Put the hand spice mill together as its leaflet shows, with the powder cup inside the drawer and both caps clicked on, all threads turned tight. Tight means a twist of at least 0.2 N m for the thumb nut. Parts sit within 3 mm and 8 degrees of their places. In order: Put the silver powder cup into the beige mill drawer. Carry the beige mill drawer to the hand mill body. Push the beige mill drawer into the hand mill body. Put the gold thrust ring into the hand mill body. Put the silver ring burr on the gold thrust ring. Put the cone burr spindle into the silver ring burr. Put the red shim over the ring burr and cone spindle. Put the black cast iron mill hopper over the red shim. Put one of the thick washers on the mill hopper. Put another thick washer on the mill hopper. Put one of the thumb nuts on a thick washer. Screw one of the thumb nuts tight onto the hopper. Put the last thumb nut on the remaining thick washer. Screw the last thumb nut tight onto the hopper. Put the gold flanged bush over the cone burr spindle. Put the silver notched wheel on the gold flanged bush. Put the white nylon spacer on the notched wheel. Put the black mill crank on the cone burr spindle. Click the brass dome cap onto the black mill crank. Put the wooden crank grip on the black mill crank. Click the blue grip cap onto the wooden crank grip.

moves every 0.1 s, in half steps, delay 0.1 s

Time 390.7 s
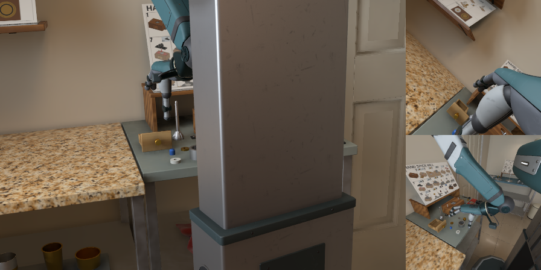C516 R472563543475588539460454579096t515488623i521606624m504606625e469467556

hold
B500500502
B498500508
B497500516
B495500525
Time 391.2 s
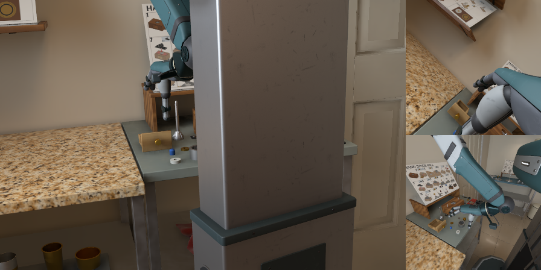C516 R471564541474589539459454578096t515488623i521606624m504606625e468467555

B494500533
B492500540
B491500547
R499500498 B490499554
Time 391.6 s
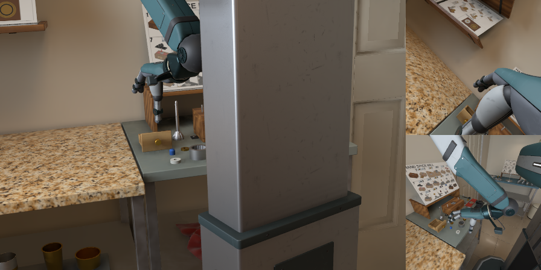C516 R465563533470589535450454573096t515488623i521606624m504606625e460467546

B489499561
B487499566
R500500500500500500500 B486499570
B485499575
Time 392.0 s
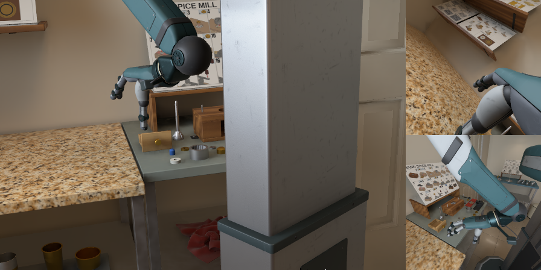C516 R456564517464589529437454562096t515488623i521606624m504606625e449467529

B485499578
B484499582
B484499584
B484499585
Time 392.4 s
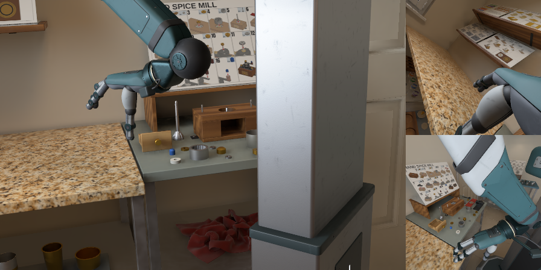C516 R450564496458589519424454546096t515488623i521606624m504606625e441467506

B484498586
B483498586
B484498584
B484499581
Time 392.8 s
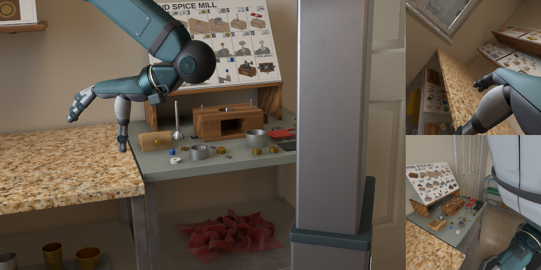C516 R450564475455589510416454528096t515488623i521606624m504606625e438467486

B485499579
R500500500 B485499576
B486499574
B487499568
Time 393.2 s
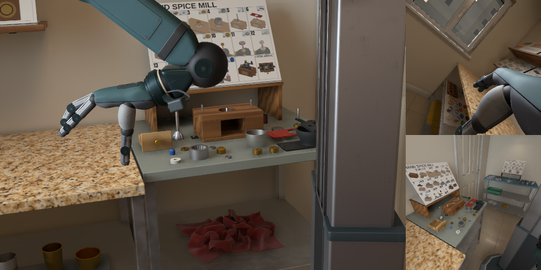C516 R454564452454589498412454505096t515488623i521606624m504606625e441467456

B488499562
B489499556
B491499549
B492499542
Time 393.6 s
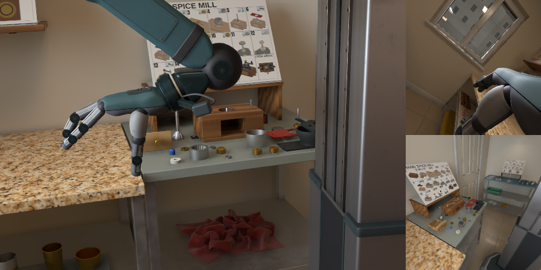C516 R461563437455588490412454490096t515488623i521606624m504606625e447467439

R498500501 B493499535
B495499527
B497499519
B498499512
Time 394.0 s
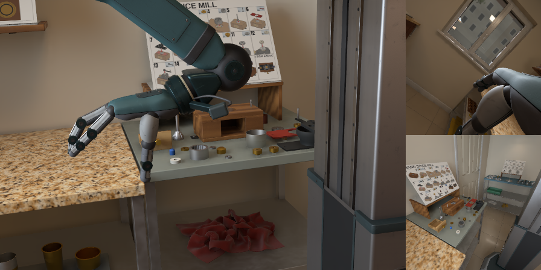C516 R465563431455588486413454483096t515488623i521606624m504606625e451467432

R498500501
hold
hold
hold
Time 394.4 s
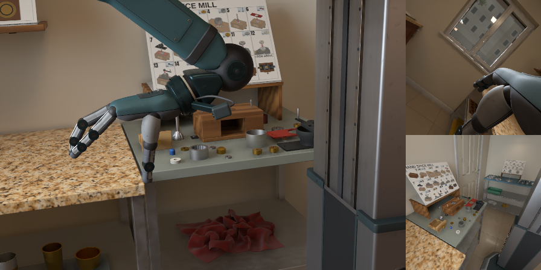C516 R465563430456589486413454482096t515488623i521606624m504606625e451467431

R492500527502512499500t500503501i500497501m500496500 B500500500
R485500559500524497500t500512501i500488501m500488500
R482498589501536494500m500488500
R483496608501544494500t500505501i500496500m500501500
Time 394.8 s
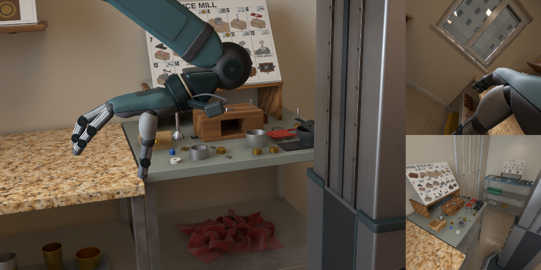C516 R463563441456590493410456496082t515498625i521595626m504596625e449466444

R491494623500550493500t500509501i500496501m500498500
R501494634500554493500t500503500i500497500m500496500
R511492641500556493500t500511501i500493501m500494500
R522490643499556491500t501521499i500486500m500492500
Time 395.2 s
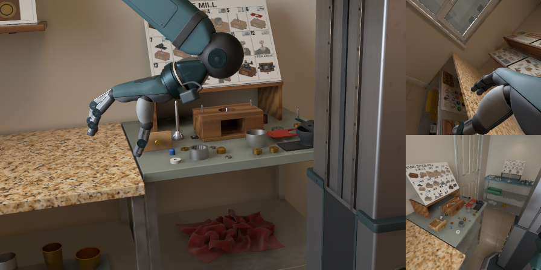C516 R462562468461592509413460530073t515504625i521591626m504593625e452460476

R534486642499556491500t500497499i500501499m500499500
R544482640498554490500t500502499i500498499m500496499
R558480638496554491500t499487499i500508499m500502500
R565478635496552491500
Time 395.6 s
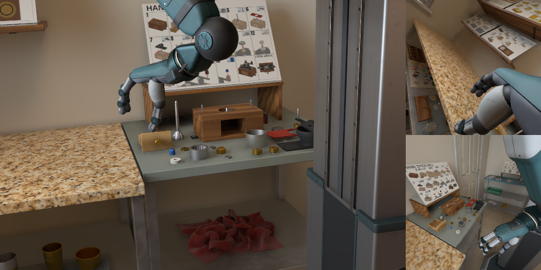C516 R469560494471594518427466559063t515510625i521587626m504589625e462451499

R575474631494552492500
R583470625494550492500
R590466618493546493500
R593462615491544491500
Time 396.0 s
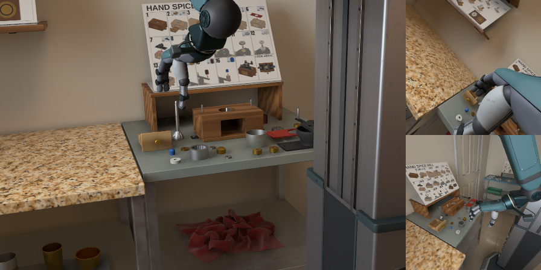C516 R485554520484596522451473583074t515502624i521591625m504592625e486435520

R598458612490542492500
R600454608491540494500
R601448605491536494500
R600444604489532495500
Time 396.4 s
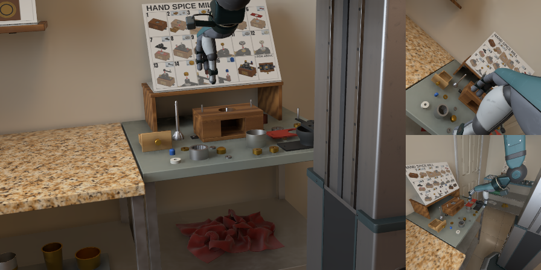C516 R505546543493598518477481595074t515502624i521591625m504592625e511415525

R596436606488528496500
R592432607488526496500
R582426606488520496500
R570424607488516496500
